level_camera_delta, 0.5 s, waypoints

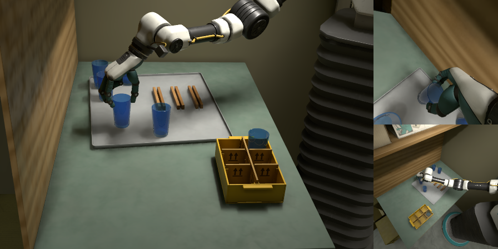R -156 655 1269, 0 100 0, -91 0 -40, 46, tips 15 13 124, 24 74 125, 7 75 125, -9 40 58, -21 40 53. Base. Camera 756, 2 50 87, 100 -4 0

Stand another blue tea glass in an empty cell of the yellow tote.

R575452427500474500485t501512499i499495499m500493498r499502498l500502498 B500500500
